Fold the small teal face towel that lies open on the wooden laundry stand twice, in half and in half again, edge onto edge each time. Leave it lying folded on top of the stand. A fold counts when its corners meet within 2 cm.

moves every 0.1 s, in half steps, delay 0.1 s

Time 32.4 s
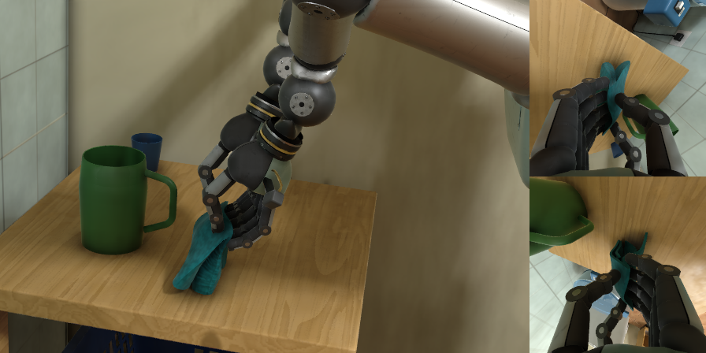C521 R492628542461590479591541504006t500495642i523519647m500519648r477519647e540527620 L494627523457589510411459481008t500504641i523480647m500479648r477483648e516523454

R564518511501500504500e504502511 L563518509500498504500
R563520509500500504500e502508512 L562518507
R563524509e500512506 L562522507499500503500
R561524509501500502500 L560526506499500503500
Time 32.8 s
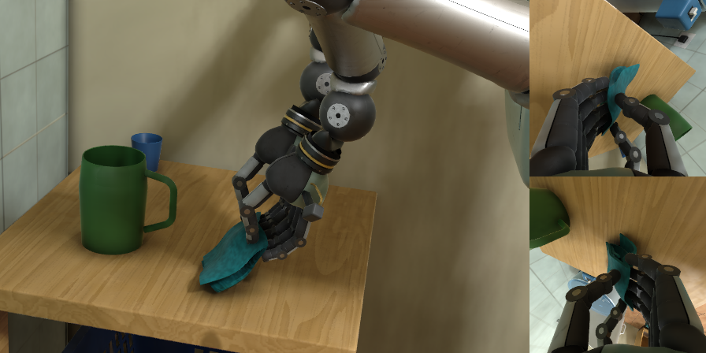C521 R505632544458588479590543504006t500495642i523519647m500519648r477519647e541528622 L508632525454589510412457481008t500504641i523480647m500479648r477483648e514524465

R558528508501500504500 L556528507500500504500e501510583
R552530508 L551528505498498505500e508496597
R543530507501500504500 L542528504e510502584
R534526506 L534526505499500503500e509514565
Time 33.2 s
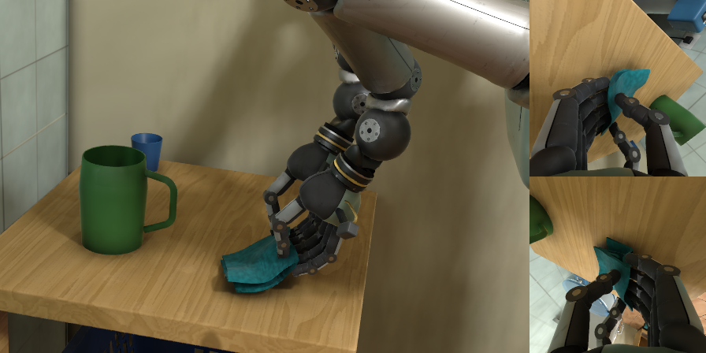C521 R517638546456587479589545504006t500495642i523519647m500519648r477519647e540532622 L519638527452587509413454481008t500504641i523480647m500479648r477482648e514526483

R524518502501500502500 L522520501499500503500e505512543
R515512501 L515512499e507504531
R506506500 Le506498515
R504502500
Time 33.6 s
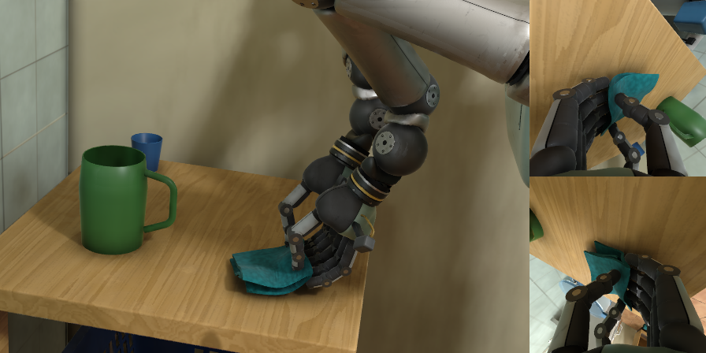C521 R522642546455587479588547504006t500495642i523519647m500519648r477519647e539535621 L525642528451587508414453481008t500504641i523480647m500479648r477482648e516528494

hold
hold
hold
hold
